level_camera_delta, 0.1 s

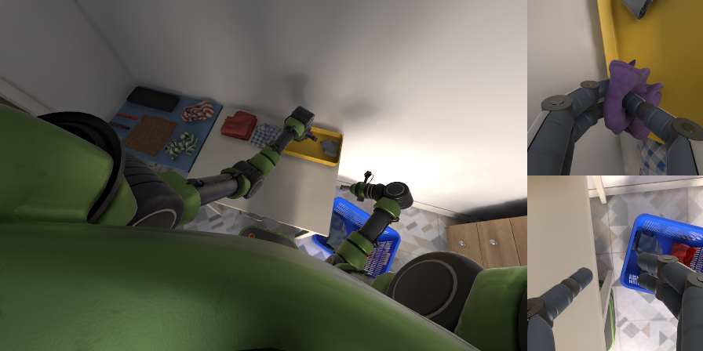R 416 798 259, 9 95 29, 96 0 -29, 45, tips 0 -32 146, 12 30 147, -12 31 147. L 221 763 578, 43 69 59, -40 72 -56, 4, tips 0 14 143, 12 -7 147, -12 -6 147. Base. Camera 1670, 0 92 39, 100 0 0

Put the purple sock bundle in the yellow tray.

R500500500500500500501t500500500i500500500m500500500 L508522537504509497496t500472484i500526486m500523486 B500500500
